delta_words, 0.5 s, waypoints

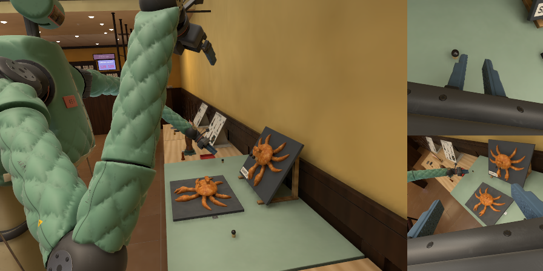R -24 -51 746, 26 45 85, 84 32 -43, 110. L 44 522 1617, 72 65 -25, -32 -1 -95, 26. Camera 1469, -1 24 97, 100 6 0

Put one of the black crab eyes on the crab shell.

R right 0 L right 6 down 5 away 38 tipaway 1 ccw 4
